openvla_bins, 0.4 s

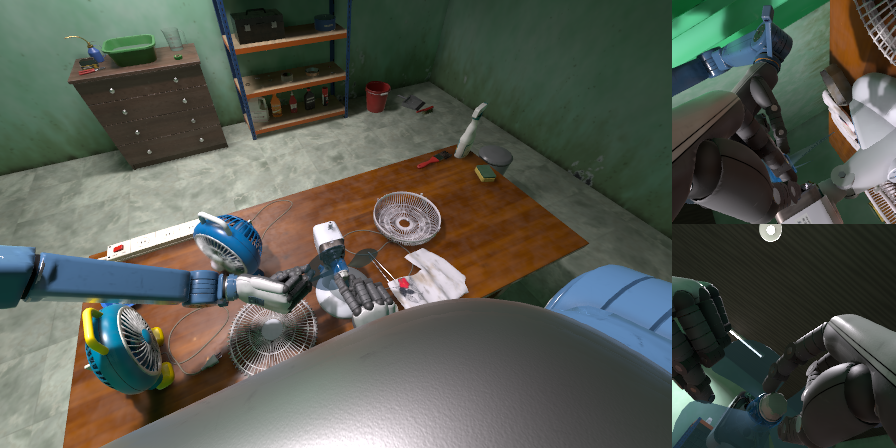R 28 155 765, -38 -71 59, -8 -61 -79, 6, tips 2 48 177, 42 86 179, 10 63 99, -14 59 88, -31 58 80. L -81 140 795, 67 -44 60, -72 -58 38, 0, tips 21 -56 176, 24 -73 178, 9 -62 97, -14 -58 86, -30 -57 78. Camera 915, 0 -64 -77

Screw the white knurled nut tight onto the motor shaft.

128 128 128 128 128 128 0 136 133 128 123 121 126 128 128 128 128 128 128 128 128 128 128 128 128 128 128 128 0 128 128 128 128 128 128 128 128 128 128 128 128 128 128 128
